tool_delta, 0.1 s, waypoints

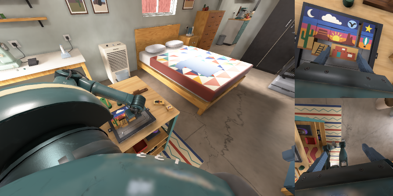R 375 252 33, 0 100 0, 77 0 -64, 110. L -91 527 382, -24 92 32, 81 1 59, 79. Base. Head 39 44. Camera 571, 0 69 72, 100 0 0

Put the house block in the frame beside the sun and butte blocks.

R500500500 L502500512499500501490 B500500500 E497500
